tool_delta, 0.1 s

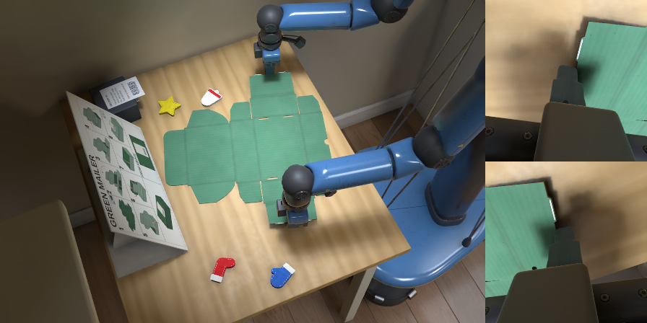R 40 1434 1169, 0 100 1, -10 -1 99, 0. L 92 1435 657, 0 100 -1, -11 1 99, 0. Base. Camera 1468, -3 86 51, 100 3 0

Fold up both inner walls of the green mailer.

R501490484502500500500 L500510483499500500500 B500500500
